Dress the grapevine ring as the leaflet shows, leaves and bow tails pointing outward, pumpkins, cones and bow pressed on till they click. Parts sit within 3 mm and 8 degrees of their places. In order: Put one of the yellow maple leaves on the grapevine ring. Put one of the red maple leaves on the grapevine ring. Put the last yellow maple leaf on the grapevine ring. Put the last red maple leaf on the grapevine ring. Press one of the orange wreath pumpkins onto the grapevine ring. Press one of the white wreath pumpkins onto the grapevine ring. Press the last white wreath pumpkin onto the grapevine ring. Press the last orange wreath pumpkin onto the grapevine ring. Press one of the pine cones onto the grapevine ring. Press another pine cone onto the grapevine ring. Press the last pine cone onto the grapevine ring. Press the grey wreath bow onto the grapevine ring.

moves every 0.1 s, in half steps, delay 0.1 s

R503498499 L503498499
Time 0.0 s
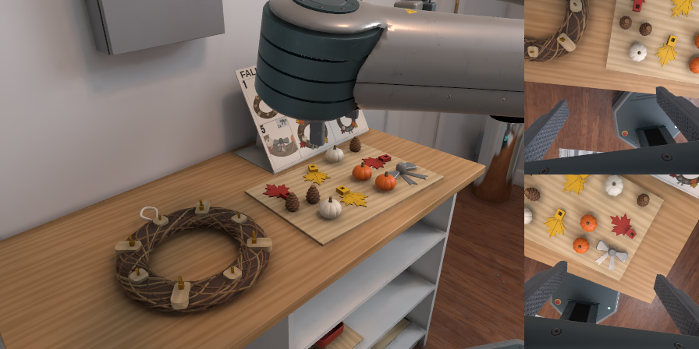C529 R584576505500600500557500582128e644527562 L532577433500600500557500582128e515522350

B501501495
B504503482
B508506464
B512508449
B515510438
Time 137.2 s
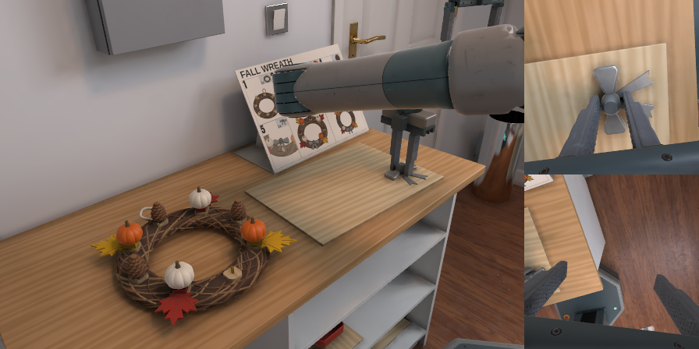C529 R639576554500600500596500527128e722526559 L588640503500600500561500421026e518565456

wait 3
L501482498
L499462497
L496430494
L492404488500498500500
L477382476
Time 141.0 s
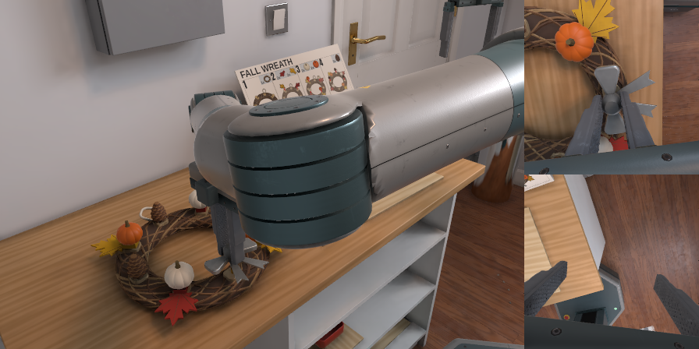C529 R639576554501600500596500527128e722527560 L483625402500600500570500429026e509538323

hold
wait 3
L504498501
L506498502
hold
L504496501
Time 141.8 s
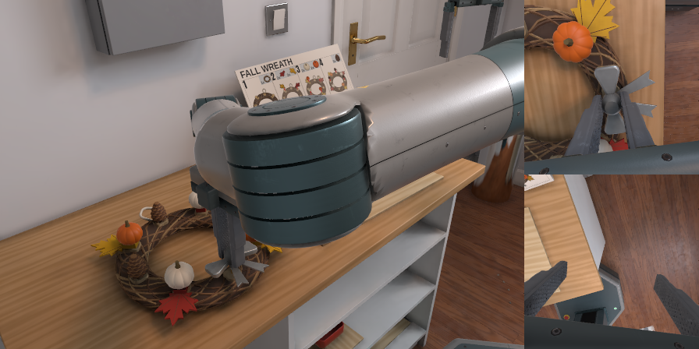C529 R639576554501600500596500527128e722527560 L483626402500600500570500429026e509538323

hold
hold
L501506498
L501514498
L501522498
L503524499
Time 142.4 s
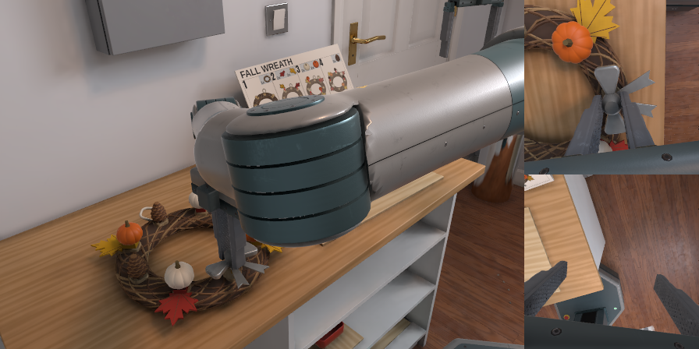C529 R639576554501600500596500527128e722527560 L483627402500600500570500429026e509538324

L503524499
L503524499
L503526499
L502524501
L502520501
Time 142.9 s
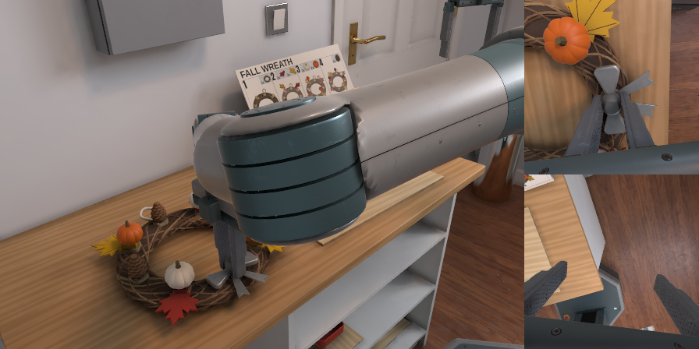C529 R639576554501600500596500527128e722527560 L483632402500600500570500429026e508538325

L503522499
L503524499
L503520499
L503508499
L503496499
L503492499
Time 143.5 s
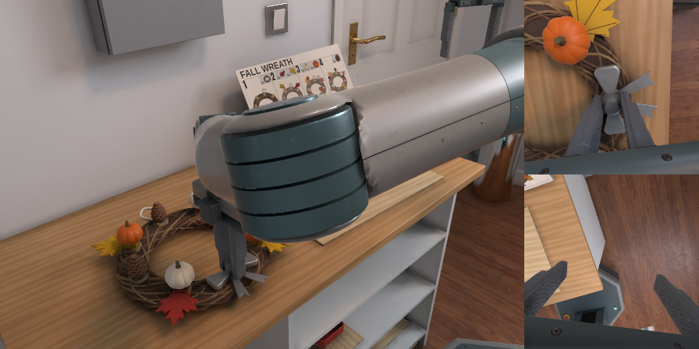C529 R639576554500600500596500527128e722527560 L483633402500600500570500429026e508538325

hold
hold
hold
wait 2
L503498499
hold
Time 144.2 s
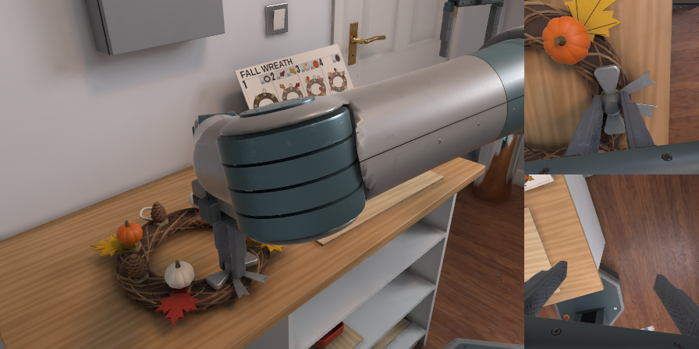C529 R639576554501600500596499527128e722527560 L483632402500600500570500429026e508538325

hold
L503496499500500500500
L503498499
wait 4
L503498499500500500540
L503498499500500500540
L503498499500500500540
